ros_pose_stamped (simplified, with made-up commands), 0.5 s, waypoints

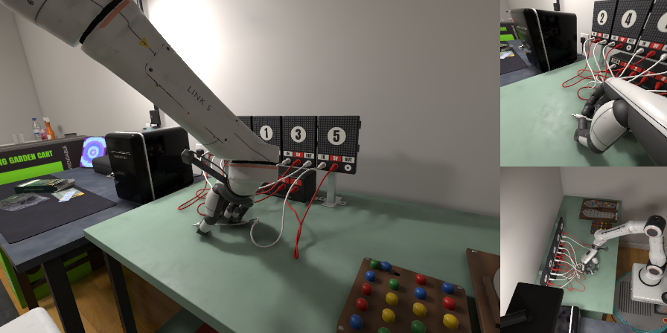R 501 52 777, -26 45 -86, 86 51 0, 0, tips 26 52 154, 26 78 155, 9 62 93, -14 58 83, -31 58 75. Base. Camera 131 -386 1097, 77 58 -28, 59 -81 -6
pose: {position: {x: 0.5011, y: 0.0517, z: 0.7771}, orientation: {x: -0.478, y: -0.836, z: -0.135, w: 0.232}}
gripper: {position: 0.0000}
thumb: {thumb_x: 0.0264, thumb_y: 0.0524, thumb_z: 0.1538}
index: {index_x: 0.0262, index_y: 0.0783, index_z: 0.1555}
middle: {middle_x: 0.0093, middle_y: 0.0617, middle_z: 0.0931}
ring: {ring_x: -0.0139, ring_y: 0.0579, ring_z: 0.0828}
little: {little_x: -0.0306, little_y: 0.0581, little_z: 0.0748}
base: {forward: 0.0000, left: 0.0000, turn_left: 0.000}

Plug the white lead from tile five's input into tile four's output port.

pose: {position: {x: 0.4999, y: 0.0532, z: 0.8112}, orientation: {x: -0.478, y: -0.836, z: -0.136, w: 0.233}}
thumb: {thumb_x: 0.0251, thumb_y: 0.0567, thumb_z: 0.1523}
index: {index_x: 0.0271, index_y: 0.0745, index_z: 0.1548}
middle: {middle_x: 0.0093, middle_y: 0.0640, middle_z: 0.0895}
ring: {ring_x: -0.0147, ring_y: 0.0602, ring_z: 0.0794}
little: {little_x: -0.0304, little_y: 0.0587, little_z: 0.0733}
base: {forward: -0.0006, left: 0.0000, turn_left: 0.000}
